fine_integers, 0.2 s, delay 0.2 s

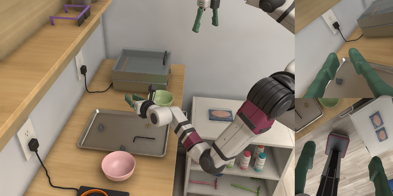R 528 8 1335, 0 0 -100, 0 -100 0, 100. L 584 353 1078, 98 -2 -18, -7 -97 -23, 21. Camera -243 862 1798, 65 -47 -60, -59 -81 0
52768,819,133540,31407,-8,9,10000,58402,35260,107761,-22911,3063,-19178,2059

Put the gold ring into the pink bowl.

52736,807,133544,31417,-5,-1,10000,59692,32236,100054,-28706,-1830,-14288,2059
